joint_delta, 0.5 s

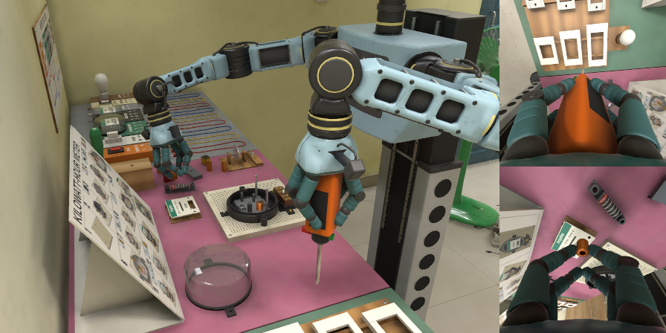R joints 81 27 -85 59 -78 87 -3, 562 -140 97, -18 29 -94, -84 -54 -1, 12, tips 19 -14 131, 19 14 131, -19 6 128, -19 -8 128. L joints 99 77 -80 103 -84 107 22, 432 393 258, 0 0 -100, 100 -9 0, 19, tips 19 18 130, 19 -18 130, -19 -17 130, -19 17 130. Torso joints 679. Base. Camera 718 868 612, -30 -84 -45, -94 34 -1

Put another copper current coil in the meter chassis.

R527438477532479627160488t500508497i500488496m500497499r500503499 L501500501500501501501485t499473486i503543467m503542470r503457467 B500500500
